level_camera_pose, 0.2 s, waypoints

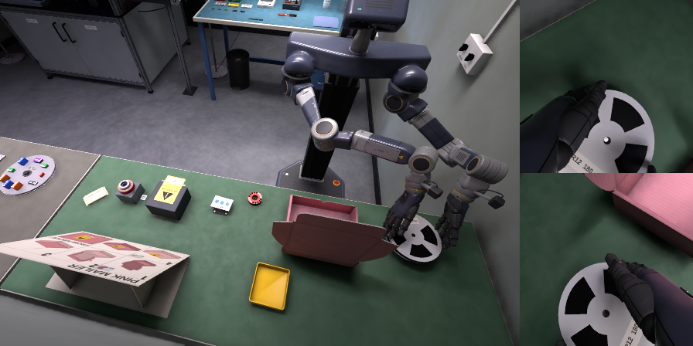R 530 729 318, 66 62 -43, -73 67 -17, 29, tips 55 104 75, 26 141 101, 4 154 101, -18 147 94, -40 123 85. L 545 728 315, -78 61 -13, -59 -67 45, 30, tips 55 -104 74, 27 -143 98, 4 -154 101, -18 -147 95, -39 -121 87. Base. Camera 1699, 1 81 59, 100 -1 0
R632682329566562457427567483029t500500500i500500500m500500500r500500500l500500500 L636682329422561487441433545030t500500500i500500500m500500500r500500500l500500500 B500500500

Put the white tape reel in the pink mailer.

R634682329567561457428567483028i500502497m501498502r500497503 L635682329421560488441433545030i500499498m500501502r500502502l499499498
